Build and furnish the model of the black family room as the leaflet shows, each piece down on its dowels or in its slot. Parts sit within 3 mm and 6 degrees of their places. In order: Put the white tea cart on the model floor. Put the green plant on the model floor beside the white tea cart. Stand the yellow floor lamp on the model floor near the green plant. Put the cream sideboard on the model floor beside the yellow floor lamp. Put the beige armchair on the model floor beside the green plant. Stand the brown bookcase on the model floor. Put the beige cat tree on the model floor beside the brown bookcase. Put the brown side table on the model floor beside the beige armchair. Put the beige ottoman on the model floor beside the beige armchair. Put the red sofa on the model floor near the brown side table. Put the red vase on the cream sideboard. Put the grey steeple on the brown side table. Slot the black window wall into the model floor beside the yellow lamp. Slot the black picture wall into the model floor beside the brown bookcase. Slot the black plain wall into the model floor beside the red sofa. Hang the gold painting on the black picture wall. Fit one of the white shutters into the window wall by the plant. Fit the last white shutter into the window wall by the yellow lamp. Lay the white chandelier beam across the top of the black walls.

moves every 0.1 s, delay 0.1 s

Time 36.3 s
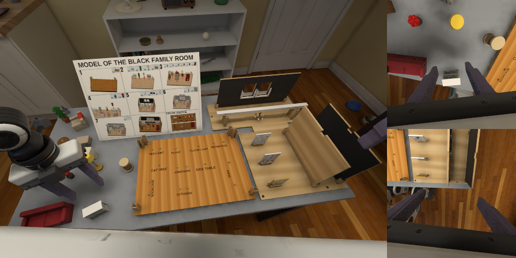C554 R605573293500600500600500502128e638523228 L423624281508599487586500552066e365534243 E502554

L505499487493502496500
hold
L500500499
hold
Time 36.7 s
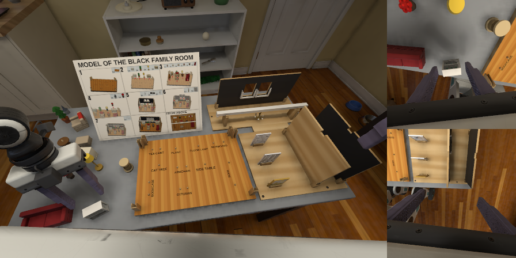C554 R605573293500600500600500502128e638523228 L425624276513597478587500550066e365534243 E502554

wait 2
L504500492500501500500
L506500486500502500500
L504500490
hold
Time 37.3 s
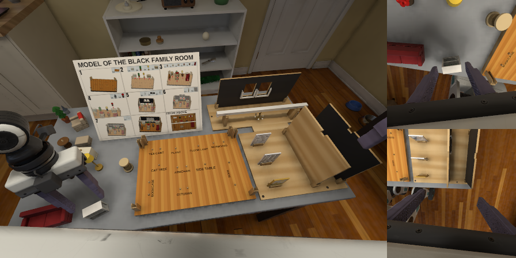C554 R605573293500600500600500502128e638523228 L426624273512597478588500548066e364535241 E502554

hold
hold
L502513497
L504526494
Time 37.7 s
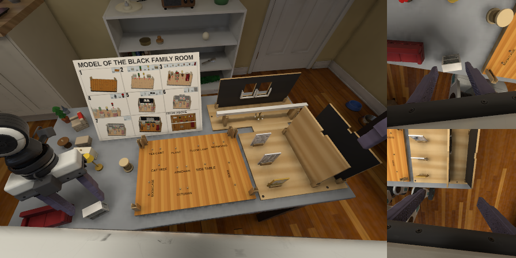C554 R605573293500600500600500502128e638523228 L427625273512597478588500548066e364535241 E502554

L504528493
L503522495
L501512497
L500504499
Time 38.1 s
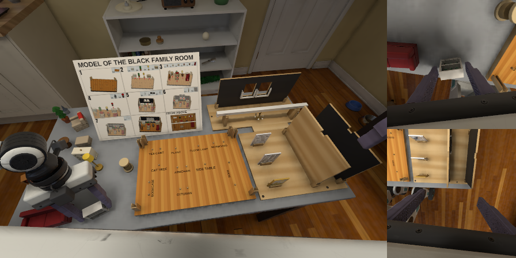C554 R605573293500600500600500502128e638523228 L428636270512597477588500548066e365537246 E502554

hold
L500500500500500500481
hold
hold
hold
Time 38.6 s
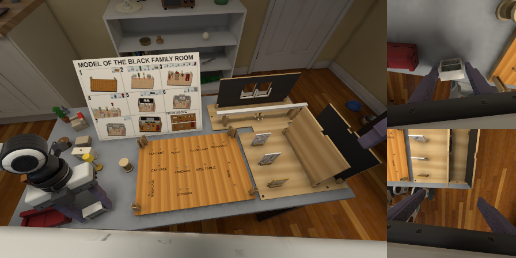C554 R605573293500600500600500502128e638523228 L428636270512597478588500548054e365537246 E502554

hold
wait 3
L500487500
L500473501
L502469503
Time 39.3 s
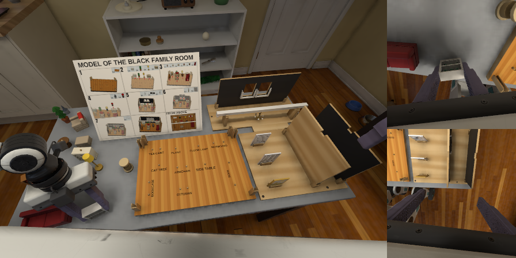C554 R605573293500600500600500502128e638523227 L428634270512597478588500548052e365536245 E502554

L506471507499501500500
L511474515499503500500
L517479523499505500500
L523487533500507500500
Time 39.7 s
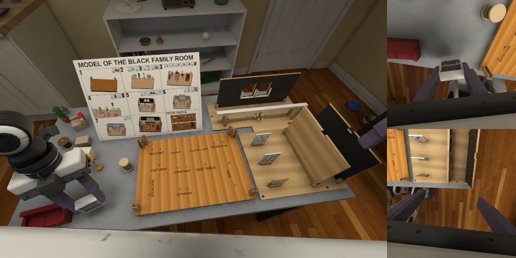C554 R605573293500600500600500502128e638523228 L431621273512597477589500546052e365534245 E502554

L528494540500508500500
L532498545500510500500
L534499547501511499500
L534499548501511499500
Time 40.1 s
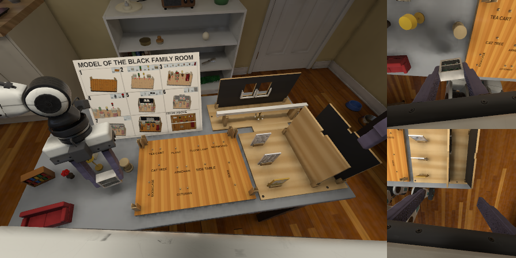C554 R605573293500600500600500502128e638523228 L442617290508596475594501535052e376531269 E502554

L534500548501510499500
L532501546501509500500e541499536
L529504542501508500500e540501530
L523511534501506499500e535506523
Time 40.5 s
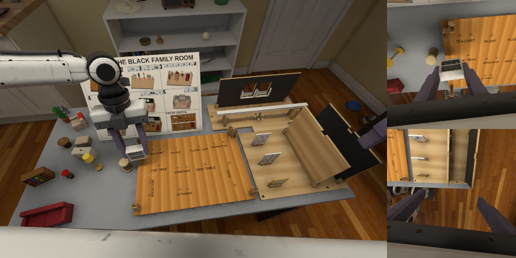C554 R605573293500600500600500502128e638523228 L459617313504596473598501518052e398531292 E502554

R500500500 L517519525502503499500e525510515
L509524515502501500500
L503524507
L499515502
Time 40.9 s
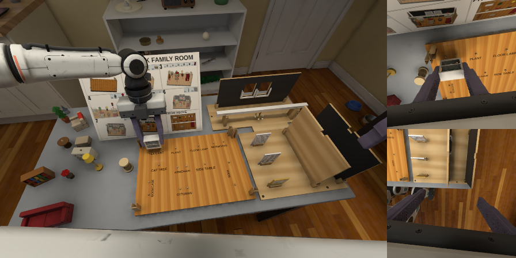C554 R605573293500600500600500503128e638523228 L465624322504596474599500514052e406535297 E502554

hold
hold
hold
L500501500
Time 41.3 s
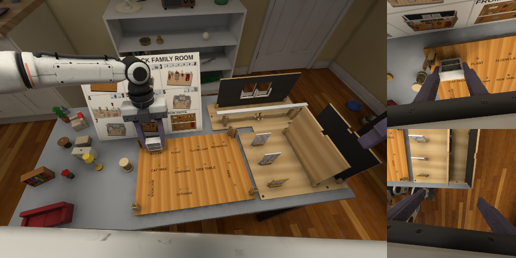C554 R605573293500600500600500502128e638523228 L465628323504597475599500514052e407537297 E502554

L500502500
L500504500
L500505500
L500505500
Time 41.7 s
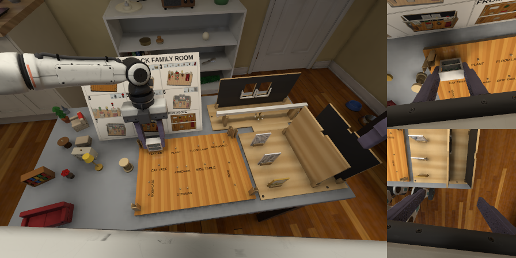C554 R605573293500600500600500502128e638523228 L465629323504597474599500514052e407538297 E502554

L500505500
L500505500
hold
hold
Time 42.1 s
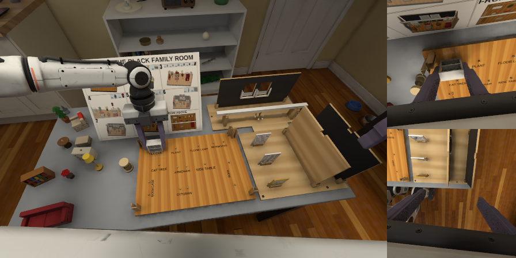C554 R605573293500600500600500502128e638523228 L465631323503597474599500514052e407539297 E502554

L499501500500501500510
L499501500500501500508
L500501500500500500500
hold
L500498501
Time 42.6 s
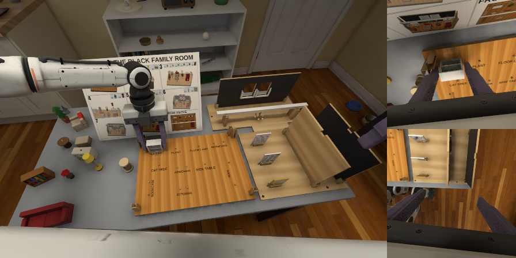C554 R605573293500600500600500502128e638523228 L465631323503597475599500513060e407539297 E502554

L500487503
L499476506
L498470506
L496471504
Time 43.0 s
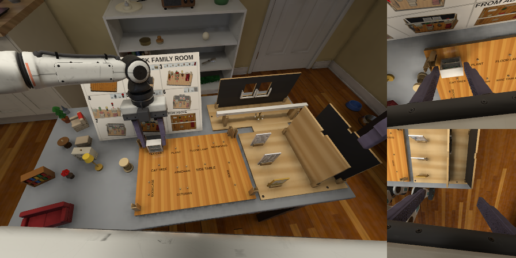C554 R605573293500600500600500502128e638523228 L465626324503597475599500513060e407537297 E502554

L485476503501498500500e487484493
L472483503503497501482
L461489504505495501500
L453492505505494501500
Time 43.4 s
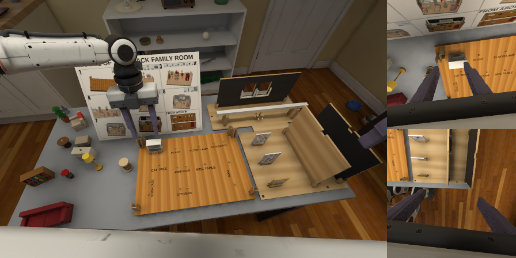C554 R605572293500600500600500502128e638523228 L458615326504597477599500516060e401530294 E502554

L447492506506493501500
L444491507508492502500e465493468
L443492509509492503500e470493469
L443493511509491503500
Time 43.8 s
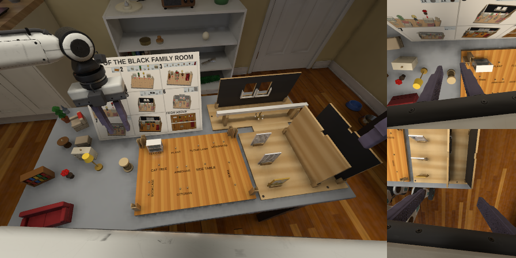C554 R605572293500600500600500502128e638523228 L436611328504599488596499526042e385528281 E502554

L442494514508491504500
L442494517509491504500
L444496520509491504500
L444497523509490505500e492499486
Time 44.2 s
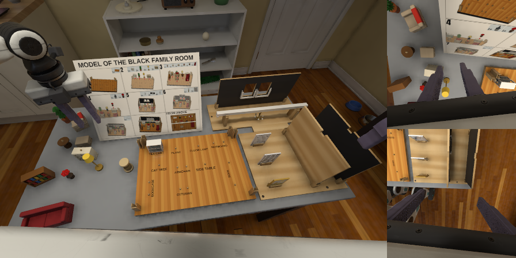C554 R605573293500600500600500502128e638523228 L410609334500600502592499539042e375528268 E502554

L445498526508491505500
L446498528508491505500
L449500528507492505500
L451500527506493505500
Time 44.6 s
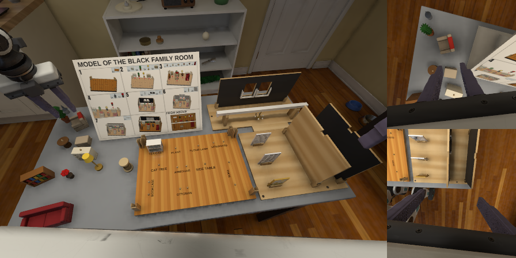C554 R605572293500600500600500502128e638523228 L386607345492599514586500552042e373528264 E502554

L457502525505495504500
L465505521505496503500
L478513513e505503508
L490518507
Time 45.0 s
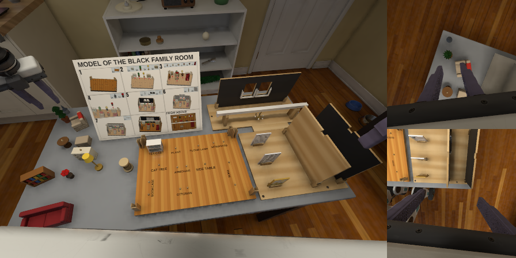C554 R605572293500600500600500502128e638523228 L366608355486597520581500559042e375530268 E502554

L497513503
hold
hold
hold
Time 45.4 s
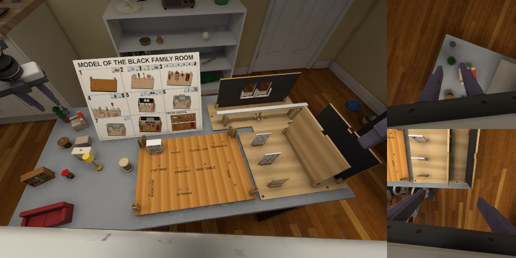C554 R605573293500600500600500502128e638523228 L363614357485597521581500559042e376532270 E502554

L498513503
L496525505
L496531506
L496530506
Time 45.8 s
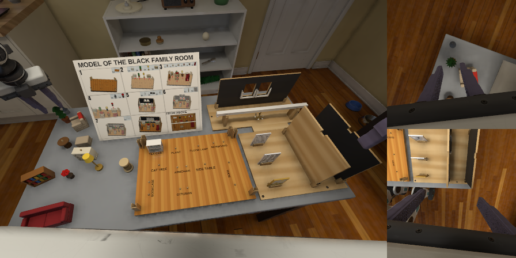C554 R605573293500600500600500502128e638523228 L363619358485597520581500559042e377534272 E502554

L496529506
L495528506
L495525506
L497520505
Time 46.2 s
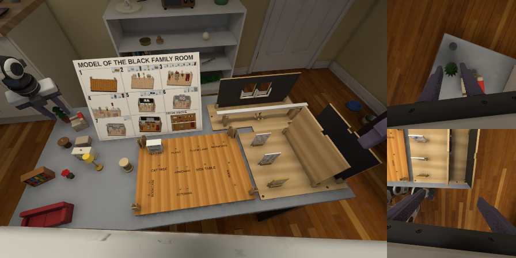C554 R605573293500600500600500502128e638523228 L361632361485597520581500559042e382541277 E502554

L499511502
hold
hold
L499499500500499501481
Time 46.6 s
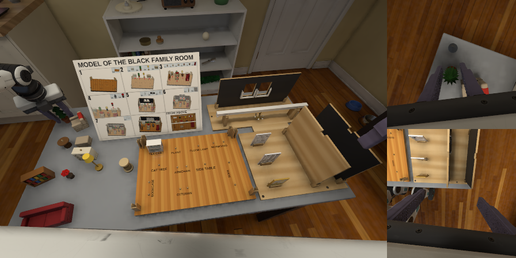C554 R605573293500600500600500502128e638523228 L360638362485597521581500559042e384545279 E502554

hold
L500500500500500500500
hold
hold
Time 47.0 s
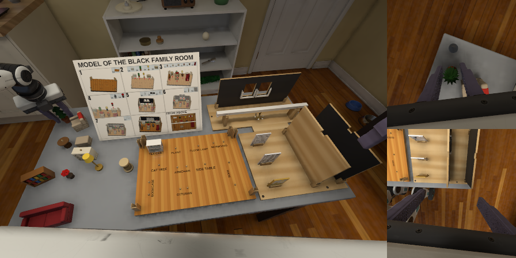C554 R605573293500600500600500502128e638523228 L360637362484597521580500560036e384545279 E502554

L500500500
hold
hold
L500487500
L501474500e493482495
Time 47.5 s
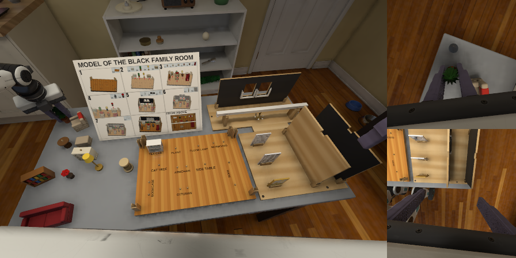C554 R605573293500600500600500502128e638523227 L360636362484597521580500560027e384544279 E502554

L503468498
L507470496
L515474491
L524478486
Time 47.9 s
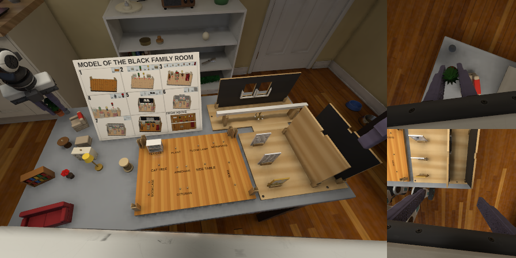C554 R605573293500600500600500502128e638523228 L363622360484596521580500560027e379535274 E502554

L534484480
L541490476
L547495473
L551496471e494493489
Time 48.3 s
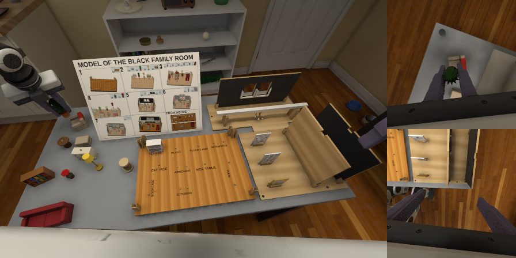C554 R605573293500600500600500502128e638523228 L378617352484596521580500560027e374532267 E502554

L552496471e496492492
L552496470
L552497469
L552496470
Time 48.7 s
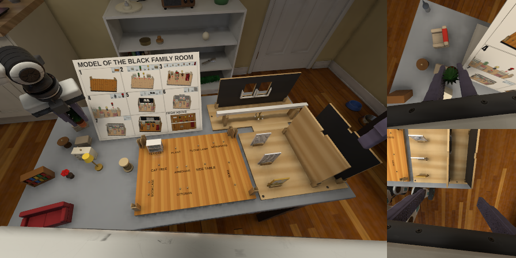C554 R605573293500600500600500503128e638523228 L401615339484596521580500560027e372530264 E502554

L552497470
L552497471e511495517
L553497473e515493523
L554496476e520495528
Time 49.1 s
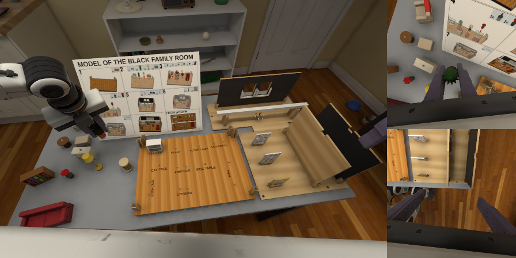C554 R605573293500600500600500502128e638523228 L427613325484596521580500560027e377528271 E502554

L556497480e529496535
L557498485e536496538
L559498493e543497539
L559499501e548499537
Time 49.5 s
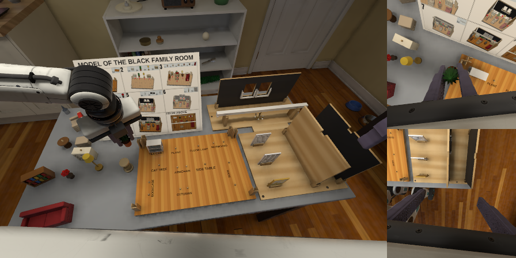C554 R605572293500600500600500502128e638523228 L452612318484596521580500560027e393526288 E502554

L557500509e549500532
L554502514
L547510515
L537518513
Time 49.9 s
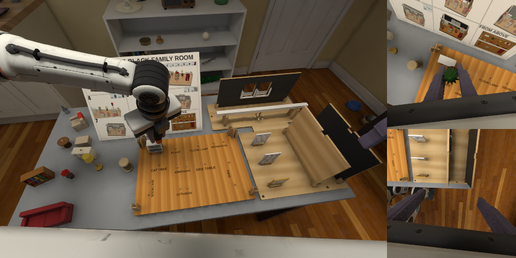C554 R605573293500600500600500502128e638523228 L473613323484597520580501560027e410527298 E502554

L524525509
L513529505
L504529502e508513502
L500525501
